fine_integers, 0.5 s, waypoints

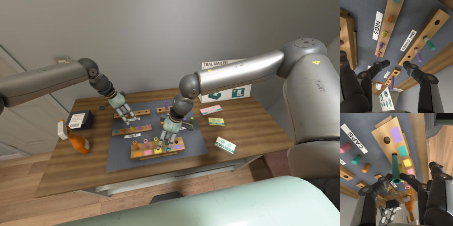R 434 -50 167, 5 26 -96, -94 34 4, 13, tips 0 -17 145, 23 78 145, 0 14 147, -23 82 144. L 631 151 158, 5 -27 -96, 94 33 -5, 29, tips 0 24 145, 23 -103 129, 0 -23 146, -23 -100 131. Base. Camera 132 -13 712, 62 -11 -78, -17 -98 0
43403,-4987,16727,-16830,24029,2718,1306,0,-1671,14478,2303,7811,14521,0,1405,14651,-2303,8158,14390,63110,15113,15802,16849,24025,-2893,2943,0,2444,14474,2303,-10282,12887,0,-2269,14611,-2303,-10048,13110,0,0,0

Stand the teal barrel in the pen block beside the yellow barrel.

43414,-5040,16763,-16690,24102,2712,37,0,-592,14081,2303,7794,14531,0,-247,13940,-2303,8121,14409,70292,20224,13956,16835,24150,-2882,3023,0,2441,14468,2303,-10285,12882,0,-2297,14619,-2303,-10362,12801,-42,71,0
